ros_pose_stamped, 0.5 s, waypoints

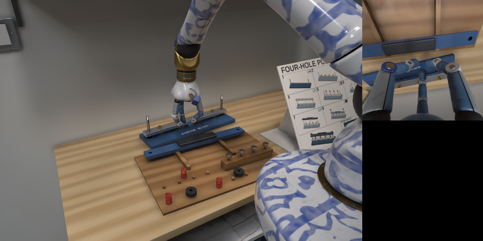R 566 105 96, 5 4 -100, 64 77 6, 16, tips 0 -18 145, 13 7 144, -13 7 144. Base. Camera -121 462 488, 80 -40 -44, -46 -89 -4
pose: {position: {x: 0.5657, y: 0.1045, z: 0.0962}, orientation: {x: 0.341, y: 0.940, z: 0.028, w: 0.014}}
gripper: {position: 0.0160}
thumb: {thumb_x: 0.0000, thumb_y: -0.0181, thumb_z: 0.1445}
index: {index_x: 0.0129, index_y: 0.0074, index_z: 0.1437}
middle: {middle_x: -0.0130, middle_y: 0.0074, middle_z: 0.1436}
base: {forward: 0.0000, left: 0.0000, turn_left: 0.000}

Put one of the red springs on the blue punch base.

pose: {position: {x: 0.4608, y: 0.1661, z: 0.0888}, orientation: {x: 0.024, y: 1.000, z: 0.011, w: 0.001}}
gripper: {position: 0.0262}
thumb: {thumb_x: 0.0000, thumb_y: -0.0209, thumb_z: 0.1464}
index: {index_x: 0.0181, index_y: 0.0110, index_z: 0.1464}
middle: {middle_x: -0.0183, middle_y: 0.0107, middle_z: 0.1465}
base: {forward: -0.0001, left: 0.0002, turn_left: 0.000}
